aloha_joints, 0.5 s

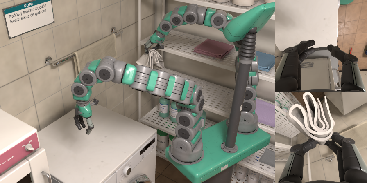R joints -41 3 4 19 -21 22 -40, 573 88 1217, 50 13 -86, 10 97 21, 7, tips 0 -10 143, 12 17 146, -12 10 147. L joints 26 1 27 16 -55 34 -38, 241 687 1102, 4 2 -100, -98 -17 -5, 33, tips 0 26 146, 12 -24 147, -12 -24 147. Camera -899 1138 2051, 71 -46 -53, -55 -84 0
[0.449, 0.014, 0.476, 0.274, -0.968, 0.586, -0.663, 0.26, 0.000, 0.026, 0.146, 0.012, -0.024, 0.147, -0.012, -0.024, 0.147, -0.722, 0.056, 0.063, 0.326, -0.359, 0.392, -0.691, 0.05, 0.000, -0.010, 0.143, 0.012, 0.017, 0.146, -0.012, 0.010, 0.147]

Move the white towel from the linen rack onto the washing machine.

[0.448, 0.014, 0.477, 0.274, -0.967, 0.586, -0.664, 0.26, 0.000, 0.026, 0.146, 0.012, -0.025, 0.147, -0.012, -0.025, 0.147, -0.867, 0.108, 0.088, 0.301, -0.314, 0.340, -0.869, 0.00, 0.000, 0.010, 0.132, 0.012, 0.002, 0.140, -0.012, -0.011, 0.137]
